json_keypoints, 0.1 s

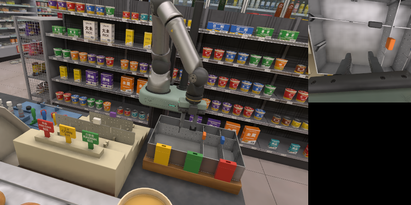R 416 223 119, 0 0 -100, -20 98 0, 40. Base. Camera 1139 206 548, -88 -18 -43, -25 96 11
{"arm": {"points": [416.4, 222.8, 239.2, 422.3, 193.5, 119.1, 410.3, 252.0, 119.2]}, "base": [0.0, 0.0, 0.000]}

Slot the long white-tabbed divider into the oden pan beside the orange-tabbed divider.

{"arm": {"points": [428.5, 184.5, 244.3, 439.0, 156.6, 124.3, 418.0, 212.5, 124.3]}, "base": [0.0, -0.1, 0.000]}
